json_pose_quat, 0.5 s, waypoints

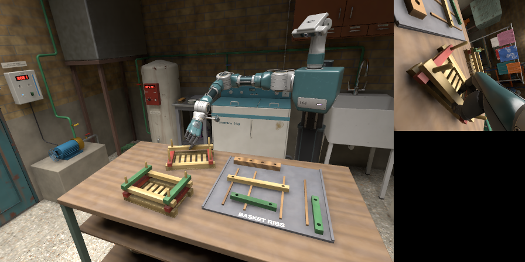R 536 -455 925, 28 -34 -90, 78 62 1, 10, tips 16 28 124, 15 62 126, 7 43 65, -9 40 59, -21 38 54. Base. Camera 1298 237 1427, -71 -60 -38, -62 78 -6
{"arm": {"position": [0.536, -0.455, 0.925], "rotation": [0.206, 0.423, 0.877, -0.095], "gripper": 0.010, "thumb": [0.016, 0.028, 0.124], "index": [0.015, 0.062, 0.126], "middle": [0.007, 0.043, 0.065], "ring": [-0.009, 0.040, 0.059], "little": [-0.021, 0.038, 0.054]}, "base": [0.000, 0.000, 0.000]}

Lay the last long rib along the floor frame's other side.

{"arm": {"position": [0.537, -0.453, 0.953], "rotation": [0.209, 0.426, 0.875, -0.097], "gripper": 0.021, "thumb": [0.015, 0.022, 0.124], "index": [0.015, 0.072, 0.126], "middle": [0.007, 0.043, 0.070], "ring": [-0.009, 0.041, 0.062], "little": [-0.021, 0.038, 0.056]}}
